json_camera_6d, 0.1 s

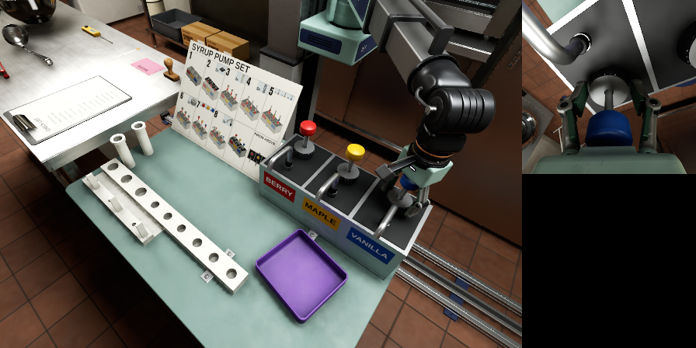R 301 53 603, -2 66 75, -41 -69 60, 61. Base. Camera 634, 2 -66 -75
{"arm": {"position": [0.301, 0.053, 0.603], "rotation": [-0.912, 0.295, -0.287, -0.411, -0.687, 0.600], "gripper": 0.061}, "base": [0.000, 0.000, 0.000]}

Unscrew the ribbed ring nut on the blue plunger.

{"arm": {"position": [0.301, 0.053, 0.603], "rotation": [-0.969, -0.197, 0.149, 0.246, -0.721, 0.648], "gripper": 0.061}, "base": [0.000, 0.000, 0.000]}
